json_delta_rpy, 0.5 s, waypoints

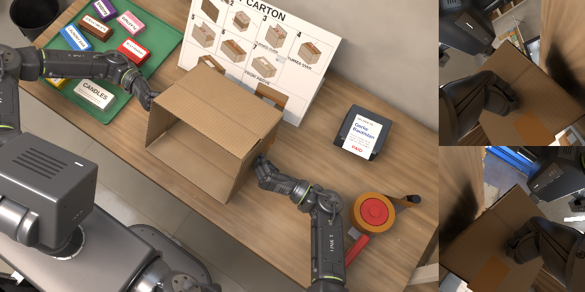R 469 -153 122, 52 83 -20, -77 55 31, 0, tips 11 31 102, 18 36 103, 3 37 102, -10 41 102, -23 43 92. L 471 129 122, 50 -84 -20, 78 54 -31, 0, tips 11 -31 104, 18 -38 103, 4 -35 102, -10 -39 101, -23 -44 92. Base. Camera 108 -283 1182, 30 21 -93, 58 -82 0

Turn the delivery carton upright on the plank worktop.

{"right": {"position": {"x": -5.1, "y": 4.7, "z": 8.2}, "rotation": {"roll": 0.6, "pitch": 37.4, "yaw": 0.5}, "thumb": {"thumb_x": -0.2, "thumb_y": 2.0, "thumb_z": -1.0}, "index": {"index_x": 3.1, "index_y": 10.1, "index_z": 3.0}, "middle": {"middle_x": -2.0, "middle_y": 8.0, "middle_z": 3.1}, "ring": {"ring_x": -0.2, "ring_y": 1.1, "ring_z": 0.5}, "little": {"little_x": 0.1, "little_y": 0.0, "little_z": 0.0}}, "left": {"position": {"x": -5.8, "y": -8.3, "z": 8.4}, "rotation": {"roll": -0.4, "pitch": 37.4, "yaw": -0.8}, "thumb": {"thumb_x": 0.0, "thumb_y": -4.0, "thumb_z": -1.0}, "index": {"index_x": 0.9, "index_y": -5.4, "index_z": 2.2}, "middle": {"middle_x": -1.0, "middle_y": -7.0, "middle_z": 3.0}, "ring": {"ring_x": -0.5, "ring_y": -3.6, "ring_z": 1.4}, "little": {"little_x": -0.1, "little_y": 0.1, "little_z": 0.0}}, "base": {"forward": 0.1, "left": 0.0, "turn_left": 0.0}}
